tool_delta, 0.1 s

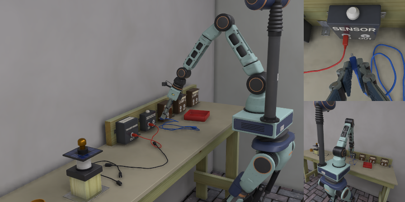R 54 597 1924, -41 90 10, 25 1 97, 13. Base. Camera 704, -1 26 97, 100 3 0

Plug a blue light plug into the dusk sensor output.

R501506519490500517487
